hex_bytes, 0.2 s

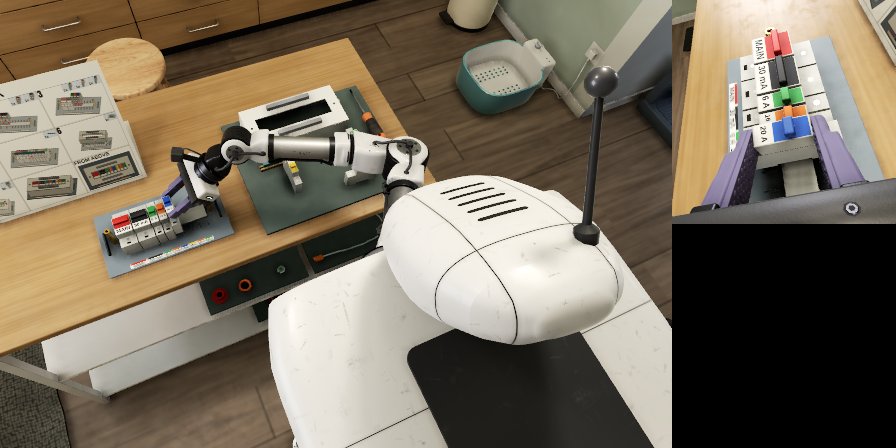R -302 1027 544, -70 63 -32, -41 1 91, 44. Base. Camera 1118, 7 89 44, 100 -8 0

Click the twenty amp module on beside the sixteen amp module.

7F080480A800800800AF8800800800
